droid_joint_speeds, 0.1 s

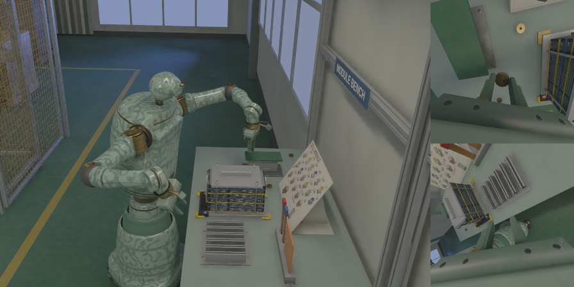R joints 111 96 -87 93 -91 105 -30, 421 -491 246, 26 52 -81, 1 -84 -54, 34. L joints 114 45 -100 102 -115 106 17, 511 223 181, 0 1 -100, -9 -100 -1, 29. Torso joints 254. Base. Camera 961 -1740 1155, -28 86 -43, 95 32 2

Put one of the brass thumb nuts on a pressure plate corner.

[0.00, 0.01, 0.00, 0.01, 0.00, 0.00, 0.01, 0.69, 0.07, -0.69, 0.10, -0.50, 0.15, 0.09, -0.38, 1.00, 0.001, 0.000, 0.000, 0.00]
